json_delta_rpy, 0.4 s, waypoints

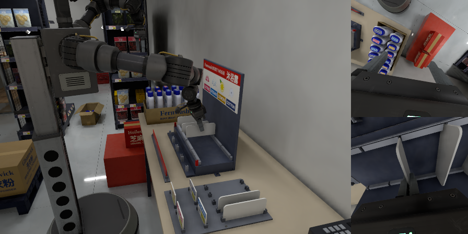R 584 -314 115, 29 -6 -96, 21 98 0, 3. L 494 343 449, 0 0 -100, 0 100 0, 110. Base. Camera 25 -1207 607, 39 84 -38, 90 -43 -1

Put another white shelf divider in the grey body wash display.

{"right": {"position": {"x": 2.2, "y": -0.9, "z": -8.3}, "rotation": {"roll": -0.1, "pitch": -0.1, "yaw": 0.0}, "grip": 0.00}, "left": {"position": {"x": -0.1, "y": -0.2, "z": 0.1}}}
